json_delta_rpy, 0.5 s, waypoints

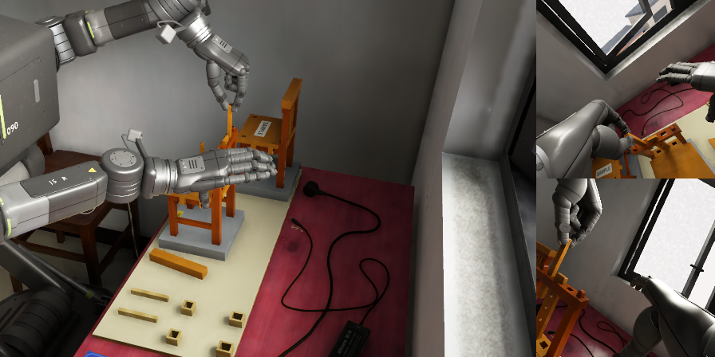R 594 -79 246, 49 48 -73, 72 24 65, 96, tips 15 -29 113, 21 122 113, 4 123 114, -13 123 111, -28 118 91. L 531 60 333, 5 0 -100, -100 -8 -5, 0, tips 16 -41 123, 16 -55 125, 6 -45 63, -10 -43 56, -22 -41 51. Base. Camera 830 -885 841, -18 80 -57, 97 25 5

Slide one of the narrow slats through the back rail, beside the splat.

{"right": {"position": {"x": -0.3, "y": -0.2, "z": 0.4}, "thumb": {"thumb_x": -0.2, "thumb_y": -0.2, "thumb_z": -0.6}, "index": {"index_x": -0.1, "index_y": -0.1, "index_z": 0.1}, "middle": {"middle_x": 0.0, "middle_y": 0.0, "middle_z": -0.1}, "ring": {"ring_x": 0.0, "ring_y": 0.1, "ring_z": -0.1}, "little": {"little_x": 0.0, "little_y": 1.0, "little_z": -0.9}}, "left": {"position": {"x": 0.1, "y": 0.0, "z": -45.7}, "grip": 0.01, "thumb": {"thumb_x": 5.0, "thumb_y": -26.7, "thumb_z": -13.7}, "index": {"index_x": 5.3, "index_y": 27.2, "index_z": -14.6}, "middle": {"middle_x": 0.0, "middle_y": -0.1, "middle_z": 0.0}, "ring": {"ring_x": -0.4, "ring_y": 0.5, "ring_z": -0.3}, "little": {"little_x": 0.4, "little_y": 0.0, "little_z": -0.1}}}
